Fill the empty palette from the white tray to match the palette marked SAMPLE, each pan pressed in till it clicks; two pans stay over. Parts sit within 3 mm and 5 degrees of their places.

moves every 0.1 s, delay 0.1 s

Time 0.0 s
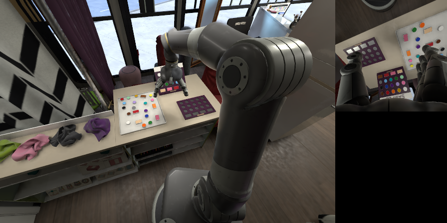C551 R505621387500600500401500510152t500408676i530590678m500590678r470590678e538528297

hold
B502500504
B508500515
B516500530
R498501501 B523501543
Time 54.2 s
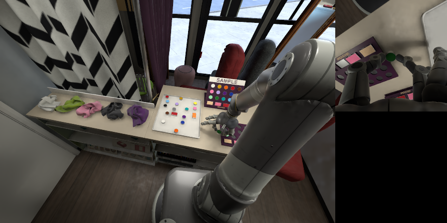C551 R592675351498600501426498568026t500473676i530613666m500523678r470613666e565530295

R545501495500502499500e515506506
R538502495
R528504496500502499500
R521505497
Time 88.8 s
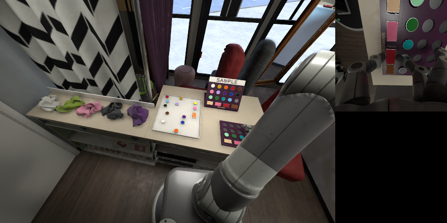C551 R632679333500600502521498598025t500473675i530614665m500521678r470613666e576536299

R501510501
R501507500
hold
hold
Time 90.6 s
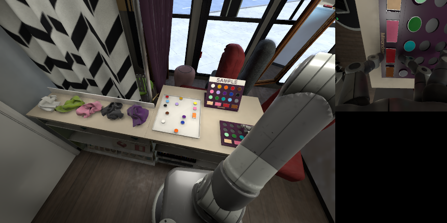C551 R633682333500600501520499598038t500468676i530624657m500530678r470623658e578537300

R502490516503500500500r500501499
R505497527504500499500
R505505520503500499500
R502508508
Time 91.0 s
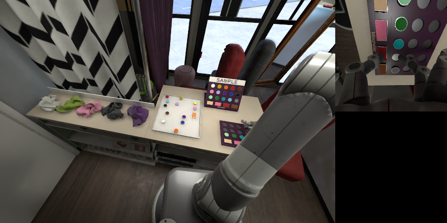C551 R634680341501600505520495598038t500468676i530625657m500530678r470624657e577537301

R500508500
R500508500t500499501
R500508501
R500508501
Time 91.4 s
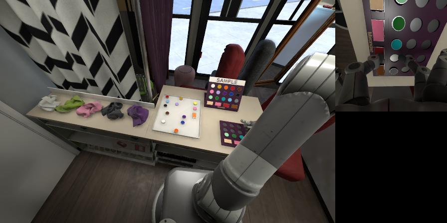C551 R635680341501600505520495598038t500469675i530625657m500530678r470624657e578538302

hold
Rt500498502
R500507500t500501502m500498500
R499499501502499500500t500502500m500494498r500499501
R497491503502498500500t500508498i500496503m500484495r500494505
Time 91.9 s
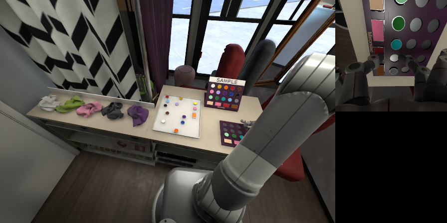C551 R634680341501600504520496598037t500469675i530625657m500529678r470624657e578538302

R485486510501497500500t500515495i500492507m500477492r500493506
R472486517501496500500t500499501i500501499m500504502r500502499
R463492525500495500500t500495502
R458497529499494500500
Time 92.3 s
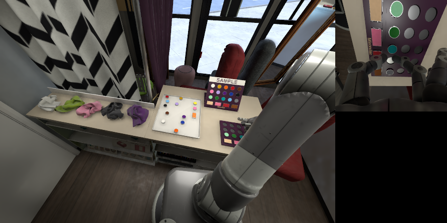C551 R628675345501600506516494599011t500478673i530620661m500513673r470620661e573535300

R456499530500494500500i500503497
R456500529500495500500
R457500528500495500500i500504497e480500511
R457501529500494500500i500504496
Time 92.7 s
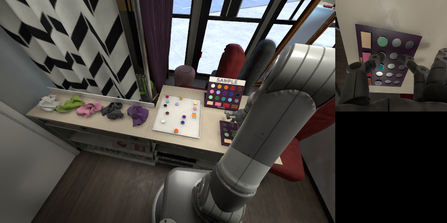C551 R609675358501600505507495600033t500471676i530622660m500527678r470624657e564534303

R457500530499495500500i500502498
R457500529499495501500i500501499
R457500529500495501500
R457500529500494500500
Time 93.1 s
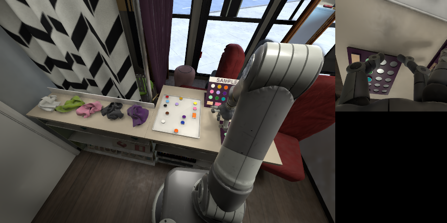C551 R587675372500600504498496600033t500471676i530625657m500527678r470624657e554535309

R456500530500494500500
R456500530500495500500
R457500529500495500500
R457500529500495500500
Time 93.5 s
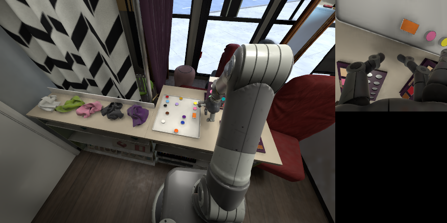C551 R570675384500600503491497600033t500471676i530625657m500527678r470624657e549538314

R457500529500494501500
R457500529500494501500
R457500529500495500500
R456500529501495500500
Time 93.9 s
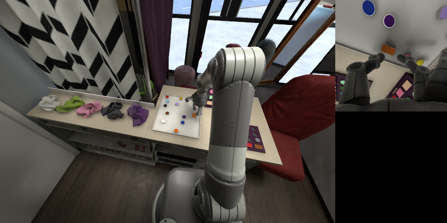C551 R551675397499600503482497598033t500471676i530625657m500527678r470624657e541542320

R457500529501495500500
R457500529500495500500
R457500529500494500500
R456500530500494500500
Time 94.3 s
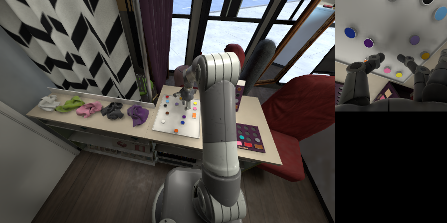C551 R532675410500600502475498597033t500471676i530625657m500527678r470624657e533549327

R457500530500495500500
R458501529501495501500
R462501526501495501500
R468501522500495500500
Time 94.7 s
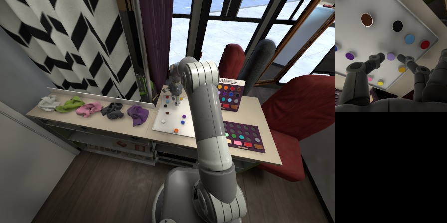C551 R512675423499600502467498594033t500471676i530625657m500527678r470625657e526560335

R474504517500494500500
R482506512501495500500
R491506506501496500500
R498505502
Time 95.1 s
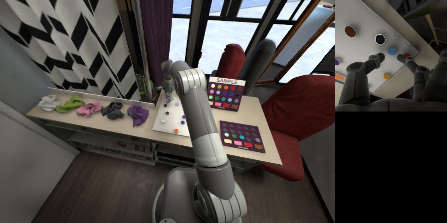C551 R500677431500600501459499591033t500471676i530625657m500527678r470625657e520571341

R501505500
hold
R500501500
R500500500
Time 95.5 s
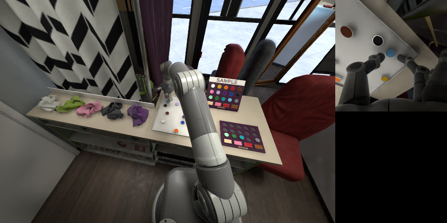C551 R500679431500600502458498591033t500471676i530625657m500527678r470625657e520571341

hold
hold
R500506499
R500513499
R500514500
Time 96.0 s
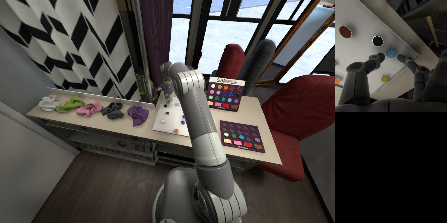C551 R500681431500600502458498591033t500471676i530625657m500527678r470625657e520571342

R500509500
R500505500
hold
hold
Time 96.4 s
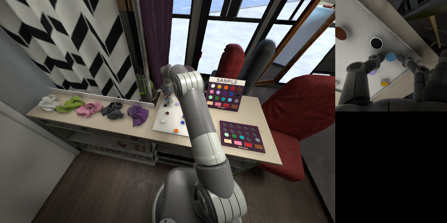C551 R500684431500600502458498591033t500471676i530625657m500527678r470625657e520574343

hold
Rt500504500m500496500
Rm500495500
Rt500504500m500495500
Rt500499500m500499500
Rt500502500i500497502m500496499r500498502
Rt500502499i500494505r500496504
